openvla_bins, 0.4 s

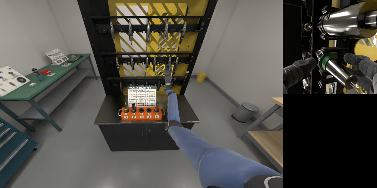R 298 -309 1020, 0 -98 -20, -1 -20 98, 52, tips 0 -38 177, 15 37 178, -15 36 178. Base. Camera 844, 0 -78 -62

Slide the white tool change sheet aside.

98 155 136 99 115 116 88 128 128 128 128 128 128 128 129 128 128 128 128
